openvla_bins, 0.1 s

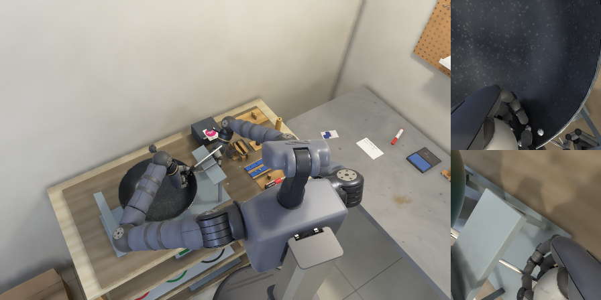R -46 95 1686, 9 97 -24, -68 23 70, 0, tips 18 41 105, 19 55 107, 7 45 63, -11 43 56, -22 42 51. L -154 107 1586, 68 -4 73, 39 -82 -41, 3, tips 17 -32 105, 19 -57 108, 6 -44 66, -10 -42 59, -21 -41 53. Base. Camera 1478, 2 -62 -78

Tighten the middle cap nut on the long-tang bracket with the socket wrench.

128 128 129 136 127 134 0 128 128 128 128 128 128 128 128 128 128 128 128 128 128 128 129 127 128 120 129 120 11 128 127 128 127 126 128 128 128 130 127 128 129 128 128 129 128 128 128
